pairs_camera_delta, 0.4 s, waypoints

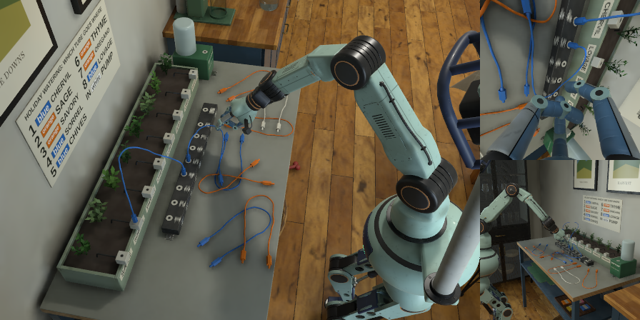R -59 -114 1532, -65 45 61, -69 -69 -22, 25, tips 0 26 109, 16 8 146, -15 9 146. Base. Camera 2072, 1 -64 -77

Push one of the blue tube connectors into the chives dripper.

position x=-4 y=+30 z=-5 rotation rx=-15.1 ry=+21.1 rz=-1.0 grip=-1 thumb thumb_x=+0 thumb_y=+0 thumb_z=-1 index index_x=+0 index_y=+0 index_z=+0 middle middle_x=+0 middle_y=+0 middle_z=+0
